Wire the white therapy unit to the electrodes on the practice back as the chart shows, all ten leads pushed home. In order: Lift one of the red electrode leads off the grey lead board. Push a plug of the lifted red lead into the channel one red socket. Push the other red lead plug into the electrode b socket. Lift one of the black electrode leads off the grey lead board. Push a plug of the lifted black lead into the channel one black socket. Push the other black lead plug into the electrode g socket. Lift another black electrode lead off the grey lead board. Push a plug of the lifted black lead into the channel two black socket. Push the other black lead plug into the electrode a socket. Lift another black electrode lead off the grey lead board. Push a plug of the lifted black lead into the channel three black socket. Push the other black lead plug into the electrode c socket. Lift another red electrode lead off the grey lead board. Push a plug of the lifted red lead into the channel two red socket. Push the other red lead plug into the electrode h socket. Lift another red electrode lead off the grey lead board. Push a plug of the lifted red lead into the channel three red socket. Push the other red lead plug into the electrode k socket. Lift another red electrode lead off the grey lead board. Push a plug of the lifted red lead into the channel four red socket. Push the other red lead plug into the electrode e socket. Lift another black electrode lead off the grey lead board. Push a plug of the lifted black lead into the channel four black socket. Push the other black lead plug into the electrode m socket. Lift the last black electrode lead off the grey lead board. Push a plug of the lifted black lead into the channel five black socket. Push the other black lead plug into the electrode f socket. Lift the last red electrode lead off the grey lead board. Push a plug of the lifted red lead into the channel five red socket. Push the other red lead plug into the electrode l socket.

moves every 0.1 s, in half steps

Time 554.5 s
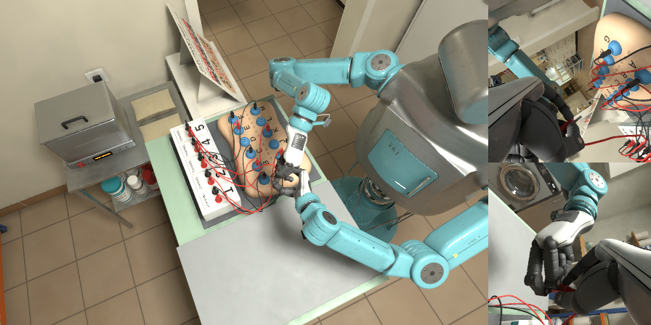C564 R518693338454588485492479403004t515533624i515561625m507543574e526692429 L516699337420533550444490418000t519465607i520443608m507456563e604699274

Rt500504500i501495500
Rt500504500i500501500
Rt500503499i500496498
Rt501509497i502489496m500500498 Lt502488493
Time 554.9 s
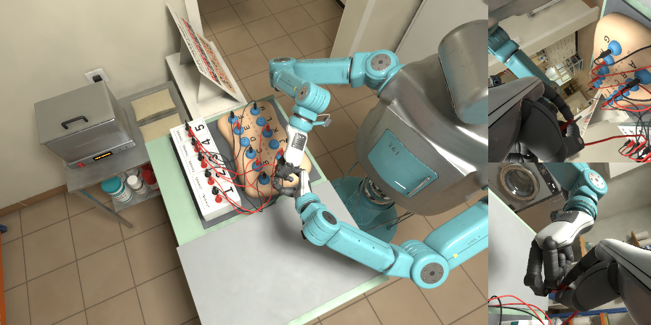C564 R518693338454588485492479403001t515535625i516560626m507543574e526692428 L516699337420533550444490418000t519465607i520443608m507456563e604699274

Rt501514495i503482494m500500497
Rt502518493i504480492 Lt501491495i501509494
Rt502519492i503479491m500500497 Lt500497498i500503498
R500500500t502520492i503478491m500500497 Lt500501500i500499500
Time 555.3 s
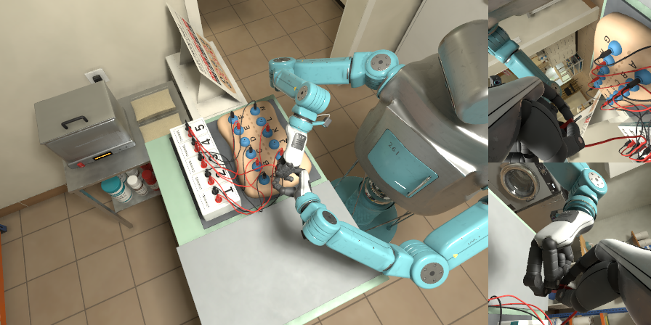C564 R518693338454588485492479403000t516537624i519558626m507543571e526692428 L516699338420533550444490418000t519465606i519443608m507456563e604699274

Ri501478490m500500497 Lt499502500i500499500
Rm500500497 Lt499503500i500498500
Lt500503500i500498500
Rt503521492i504479491m500500497 Lt500506501i500493500m500500502
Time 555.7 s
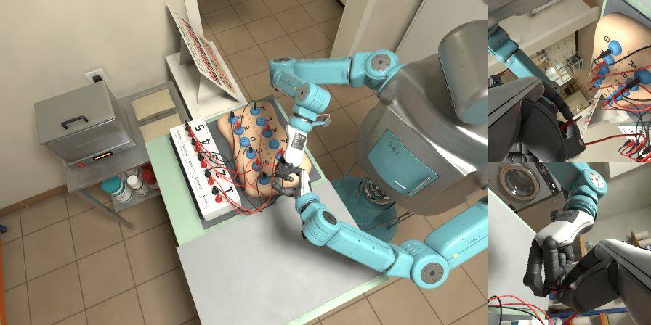C564 R518693338454588485492479403000t515536624i516557625m507544567e526692428 L516699337420533550444490418004t518467606i519441608m507456563e604699274

Lt499510500i499488499m500501506
Rm500500497 Lt498510499i498486499m500502507
Lt498509500i497490500m500501507
Lt499505500i498495500m499500505
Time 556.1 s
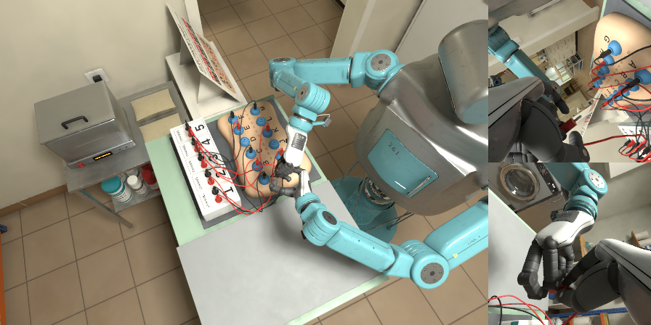C564 R518693338454588485492479403000t515536624i516557625m507544564e526692428 L516699337420533550444490418021t517478606i518427607m507457570e604699274

Rm500501499 Lm499499504
L502500499
L507498495
L514494491
